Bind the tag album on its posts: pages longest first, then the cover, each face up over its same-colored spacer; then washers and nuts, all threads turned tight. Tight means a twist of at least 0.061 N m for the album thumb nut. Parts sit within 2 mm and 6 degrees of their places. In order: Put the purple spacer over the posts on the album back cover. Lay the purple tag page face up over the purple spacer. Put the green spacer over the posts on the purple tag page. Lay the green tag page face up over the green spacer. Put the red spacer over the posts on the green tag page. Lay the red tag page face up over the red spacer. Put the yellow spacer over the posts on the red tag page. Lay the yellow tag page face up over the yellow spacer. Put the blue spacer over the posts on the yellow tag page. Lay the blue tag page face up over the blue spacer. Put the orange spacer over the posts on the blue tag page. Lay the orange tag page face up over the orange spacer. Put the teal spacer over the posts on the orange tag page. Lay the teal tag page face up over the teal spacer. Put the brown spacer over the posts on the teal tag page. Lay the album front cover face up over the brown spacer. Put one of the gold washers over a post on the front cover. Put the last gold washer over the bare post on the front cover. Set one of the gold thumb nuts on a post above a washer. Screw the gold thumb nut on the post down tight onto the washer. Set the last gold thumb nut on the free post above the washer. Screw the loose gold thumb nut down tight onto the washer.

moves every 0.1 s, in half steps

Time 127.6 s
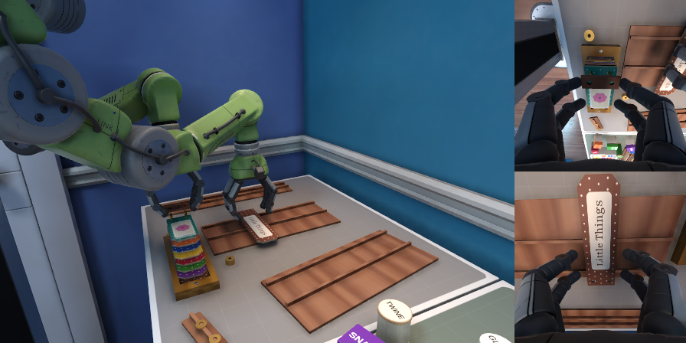C519 R493589430500600500408500461065t518460647i518540647m482540647r482460647e454533364 L454573405508598481593500537053t518534647i518466646m482469646r482531646e374529420

R488498513500496500500 L492500506500496500500 B500499490
L494498505i500502500 B500500494
hold
R499500498 Lt500498499
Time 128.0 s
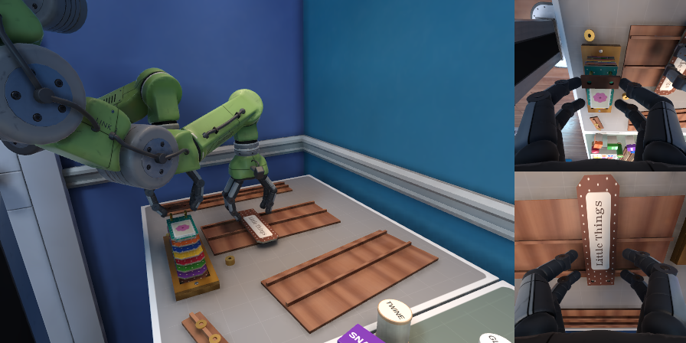C519 R492589430500600500408500461065t518460647i518540647m482540647r482460647e454532364 L454573405508598480593500537053t518534647i518465647m482468646r482532646e374529420

hold
hold
Li500504499m500501500r500499500
Lt500496500i500507499m500503500r500497500
hold
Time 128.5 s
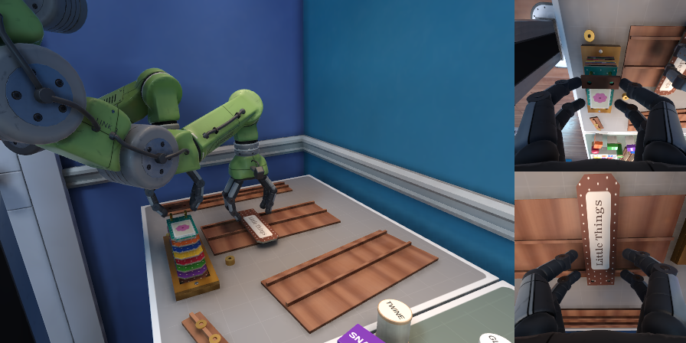C519 R492589430500600500408500461065t518460647i518540647m482540647r482460647e454532364 L454573405508598481593500537053t518534646i518466646m482469646r482531646e374529420

hold
Li500505500
Lt500497500i500504500m500499500r500501500
Rt500501500i500498500m500498500r500502500 L499500498i500503500m500498500r500502500
